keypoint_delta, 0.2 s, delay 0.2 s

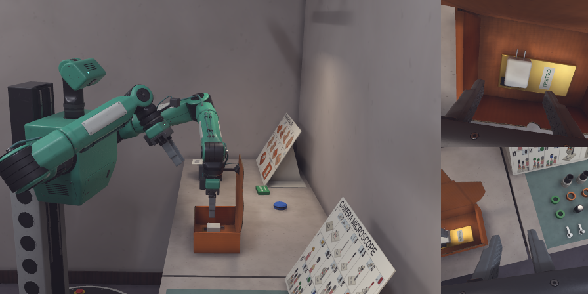R -113 412 1394, 57 81 -13, -8 -10 -99, 34. L -15 665 1648, 0 100 -1, 1 -1 -100, 77. Base. Camera 757, 1 26 97, 100 -2 0

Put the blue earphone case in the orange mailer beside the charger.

R500500500501500500501500500 L499447577470501504531500495 B500500500
